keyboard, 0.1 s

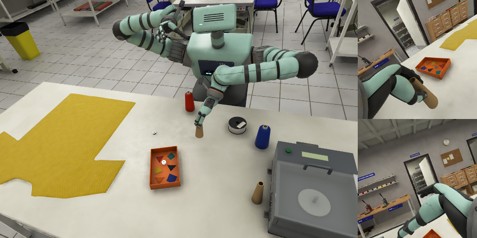R -51 323 775, 52 27 -81, -77 -26 -58, 81, tips 13 -10 103, 18 89 104, 3 90 105. L 11 631 653, -33 94 0, 36 12 92, 17, tips 13 -24 104, 20 -53 105, 5 -55 105. Camera 1563, -8 68 73, 99 11 0

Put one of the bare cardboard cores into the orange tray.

L> a15 r4 s14 x15
